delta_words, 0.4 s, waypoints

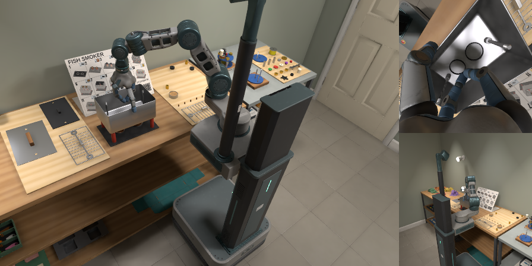R -276 876 1141, -1 100 1, -60 -1 80, 156, tips 0 -87 158, 7 0 158, 0 88 158, -6 0 158. Base. Camera 1063, 6 68 73, 100 -9 0

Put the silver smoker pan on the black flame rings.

R down 5 tipaway 0 close 14t500526505i467500475m500458504r533500475 B500500500
